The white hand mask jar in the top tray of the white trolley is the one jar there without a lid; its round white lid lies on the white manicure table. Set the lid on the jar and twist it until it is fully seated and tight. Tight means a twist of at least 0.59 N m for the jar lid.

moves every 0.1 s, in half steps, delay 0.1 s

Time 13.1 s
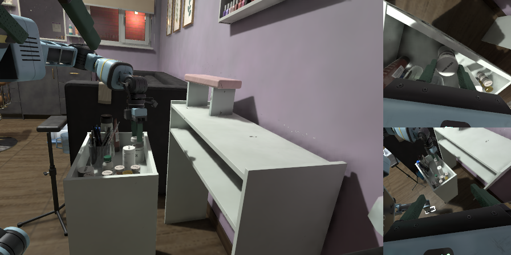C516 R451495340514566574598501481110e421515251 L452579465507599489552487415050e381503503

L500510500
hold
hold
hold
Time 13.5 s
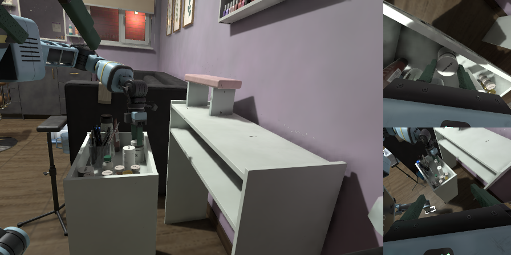C516 R451495340514566574598501481110e421515251 L452582465507599489552487415050e382503503

hold
L500500500
L500504500
L500508500
L500508500
L500504500
L501502498
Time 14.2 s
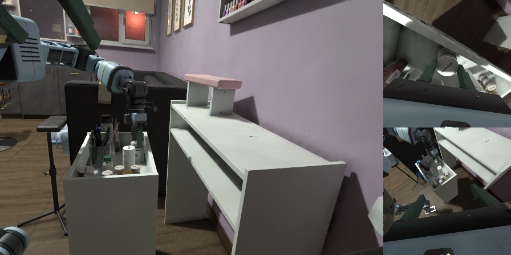C516 R451495340514566574598501481110e421515251 L452583465507599489552487415050e382503503

L501500496
L504500495
L504500495504500501500
L503500497509500505500
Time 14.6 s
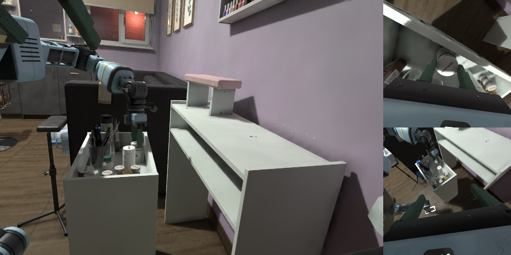C516 R451495340514566574598501481110e421515251 L452583465507599489552487415050e383503503

L501502498510500507500
L500504500512500508500
L499506502511500505500
L499506502507500504500
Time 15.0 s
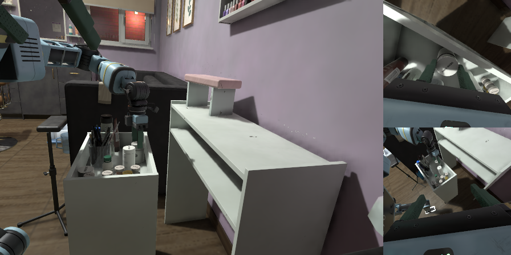C516 R451495340514566574598501481110e421515251 L452584464502600498552497415050e389502501

L499508502
L499510502
L498510501
L500508500
